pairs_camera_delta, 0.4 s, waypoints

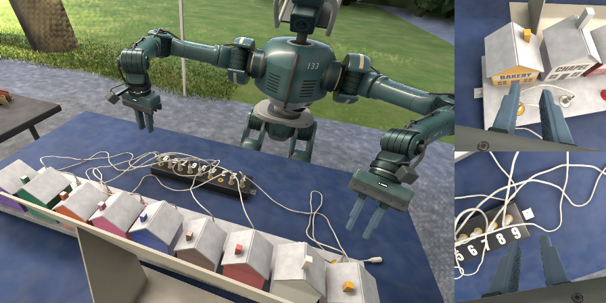R -263 -79 763, -7 77 63, -89 -33 31, 24. L 286 169 514, -45 89 -1, -81 -40 43, 24. Base. Camera 597, 7 -79 -62

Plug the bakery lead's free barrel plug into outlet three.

R: position x=+0 y=+0 z=+0 | L: position x=+34 y=-4 z=+9 rotation rx=+13.9 ry=+19.7 rz=-2.0
